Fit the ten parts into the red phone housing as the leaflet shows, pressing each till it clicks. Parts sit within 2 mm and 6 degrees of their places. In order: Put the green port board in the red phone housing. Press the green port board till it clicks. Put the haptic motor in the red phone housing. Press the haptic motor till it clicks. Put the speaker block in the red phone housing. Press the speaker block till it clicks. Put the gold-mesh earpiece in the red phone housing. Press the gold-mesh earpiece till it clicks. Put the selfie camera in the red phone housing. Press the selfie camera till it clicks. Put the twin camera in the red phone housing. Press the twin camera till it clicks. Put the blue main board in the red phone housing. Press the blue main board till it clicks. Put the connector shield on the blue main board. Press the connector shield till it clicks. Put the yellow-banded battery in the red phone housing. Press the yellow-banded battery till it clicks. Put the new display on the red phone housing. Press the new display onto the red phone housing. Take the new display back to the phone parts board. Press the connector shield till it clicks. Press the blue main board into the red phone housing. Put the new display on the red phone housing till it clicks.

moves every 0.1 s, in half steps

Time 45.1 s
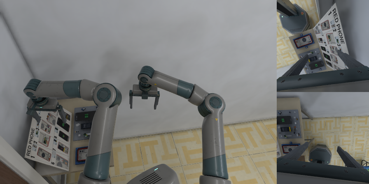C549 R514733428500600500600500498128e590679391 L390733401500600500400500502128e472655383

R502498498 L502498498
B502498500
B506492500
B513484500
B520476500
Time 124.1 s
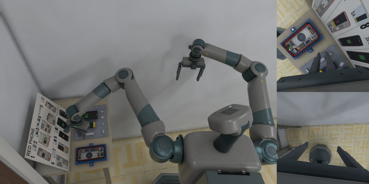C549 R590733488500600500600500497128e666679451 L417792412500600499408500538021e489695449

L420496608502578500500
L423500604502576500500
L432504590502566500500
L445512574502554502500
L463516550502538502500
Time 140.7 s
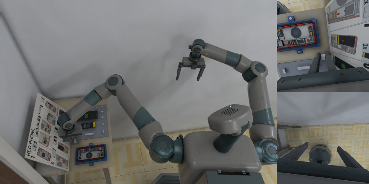C549 R590733488500600500600500497128e666679451 L407802404500600500401500483023e476703442

hold
L502498498500500500497
hold
L502498498500500502497
hold
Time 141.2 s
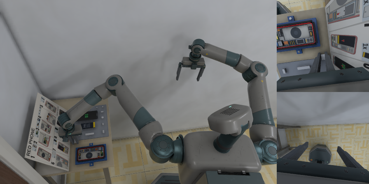C549 R590733488500600500600500497128e666679451 L407802404500600500401500483016e476703443

L502496498502500500497
L502492498502500500497
L502482498500500500497
L500472498500500500497
L502466498500502500497
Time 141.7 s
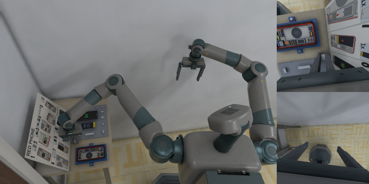C549 R590733488500600500600500497128e666679451 L407800404500600500401500483016e476702443

L507462495500508500497
L514458492500520500497
L525460486500538500497
L538470480500560500497
L550482472500580500497
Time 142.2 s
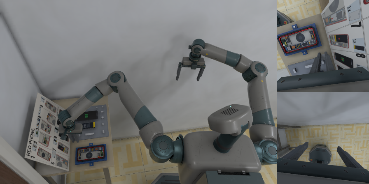C549 R590733488500600500600500497128e666679451 L410793402500600500400500503016e479696443

L560490470500596500497e523472508
L567496467500606500497
L569498465498612500497
L569498463498612500500
L567498463498610500500
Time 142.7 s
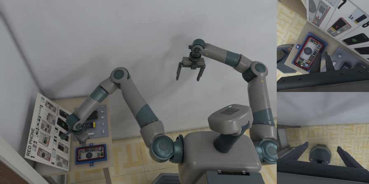C549 R590733488500600500600500497128e666679451 L423792396499600500429499570016e483691445

L562500468500602500500
L553506473500586500500
L540510479500566500500
L527514484500542498500
L516514491500524498497
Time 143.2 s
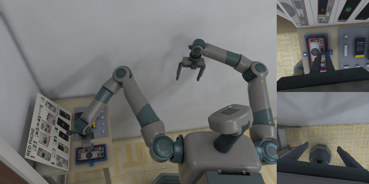C549 R590733488500600500600500497128e666679451 L434794390499600500479499598016e486690446

L507514495500510500497
L503508496500504500497
L502504498500500500497
L502500498500500500497
L502498498500500500497
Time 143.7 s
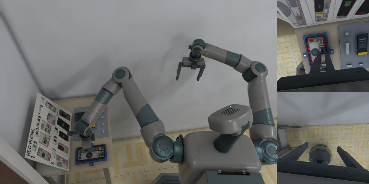C549 R590733488500600500600500497128e666679451 L434796390500600500484500599016e485691446

L502498498500500500497
L502498498500500500497
L500498498500500500497
L500498498500500500497
L500498498500500500497
L502498498500500500497
L502496498500500500497
L502496498500500500497
hold
hold
hold
L502498498500500500497
L502498498500500500497
L502498498500500500497
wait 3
L500498498502500502497
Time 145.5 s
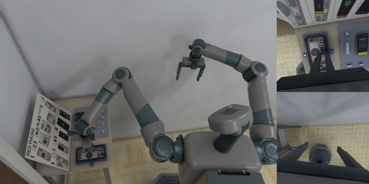C549 R590733488500600500600500497128e666679451 L434796390500600500484500599016e485691446

L500498498502500502497
hold
L502498498500500500500
hold
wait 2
L502500498500500500505
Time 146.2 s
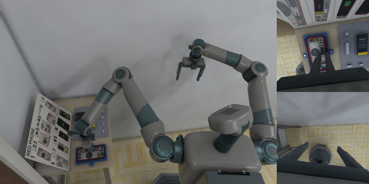C549 R590733488500600500600500497128e666679451 L434796390500600500484500599016e485691446

L502504498
L504506499
L502504498
L502502498
hold
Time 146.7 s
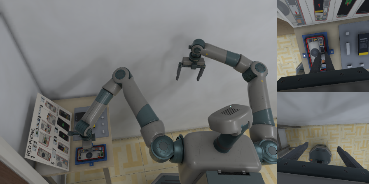C549 R590733488500600500600500497128e666679451 L435797390500600500484500599016e485692447

hold
L502498498500500500510
L502498498500500500505
hold
L500496498
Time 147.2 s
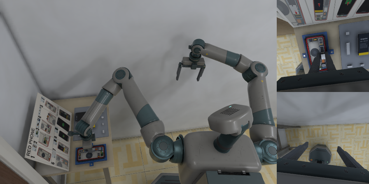C549 R590733488500600500600500497128e666679451 L435797390500600500484500599021e485692447

L502494498
L511494498
L520494500
L518496499
hold
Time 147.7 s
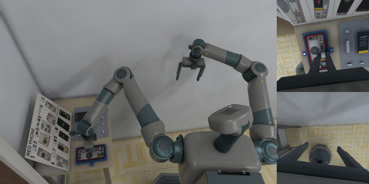C549 R590733488500600500600500497128e666679451 L437797390500600500484500599021e487692447

hold
L502498498500500500479
hold
hold
hold
hold
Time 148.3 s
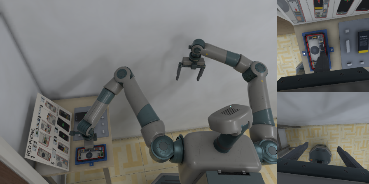C549 R590733488500600500600500497128e666679451 L437797391500600500484500599000e487692447

L500504498
L500510498
L500516498e496508499
L502518498
L502522498
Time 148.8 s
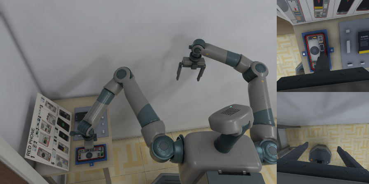C549 R591733487500600500600500497128e666679451 L437798391499600500484500599000e487692447

L502526498
L502528498
hold
hold
L502512498
L502498498
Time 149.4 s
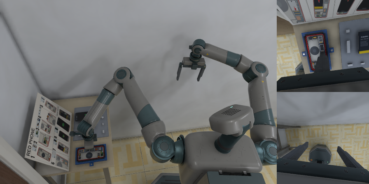C549 R591733487500600500600500497128e666680451 L437798390500600500484500599000e486692447

L502490498
L502480502500500500540
L498470514500500500540
L493462531500500500540
L484468558500500500514
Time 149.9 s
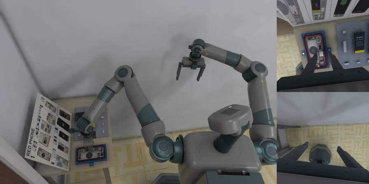C549 R591733487500600500600500497128e666679451 L436793394500600500484500599053e489689447

L475480585
L467490610
L462496625
L461496631
L461498629
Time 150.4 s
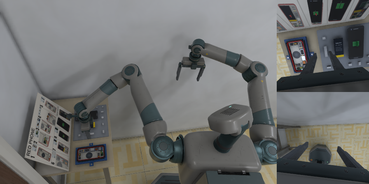C549 R590733488500600500600500497128e666679451 L428792418501600499484501599053e498690451

L468504612
L474510593e511522508
L481516562e503520505
L487518538e498516502
L495516515
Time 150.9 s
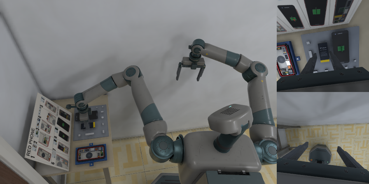C549 R590733488500600500600500497128e666679451 L423795434501600499484501599053e499694453

L499512506
hold
hold
hold
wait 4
L500504498
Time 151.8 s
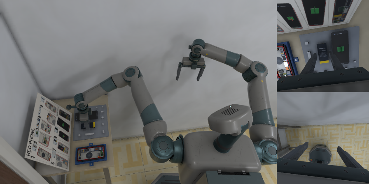C549 R590733488500600500600500497128e666679451 L423796434500600500484500599053e499695453

L500508498
L500510498
L502508498
L502506498
hold
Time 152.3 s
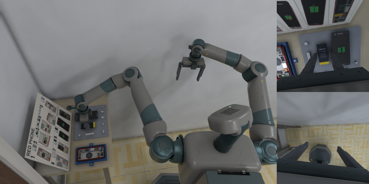C549 R590733488500600500600500497128e666679451 L423798434500600500484500599053e499697453

hold
L502498498500500502484
hold
hold
hold
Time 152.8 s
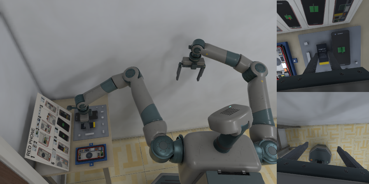C549 R590733488500600500600500497128e666679451 L423798435500600500484500599042e499697453

L500496498
L501488496
L501478492
L506466479
L510460457
L515466424
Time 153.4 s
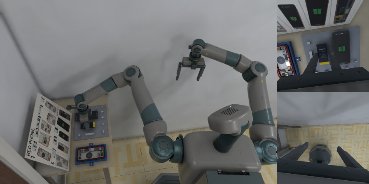C549 R590733488500600500600500497128e666679451 L423794432499600500484500599042e499694453

L521476392
L526488362
L531494345
L533498337
L532498341
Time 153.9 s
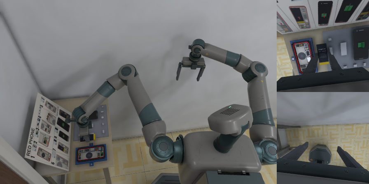C549 R590733488500600500600500497128e666679451 L429792405499600501484499599042e492689449

L528502361
L524508384
L518514420
L513516449
L506514475
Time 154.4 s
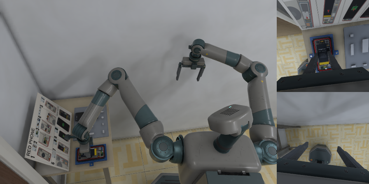C549 R590733487500600500600500497128e666680451 L433794382500600500484500599042e479690443

L504510490500502500500
hold
hold
hold
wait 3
L502502498e498496498
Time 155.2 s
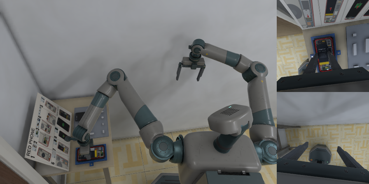C549 R590733488500600500600500497128e666680451 L433796381500600500485500599042e478691442

L502504498e500498500
L502506498
L502504498
L502504498
hold
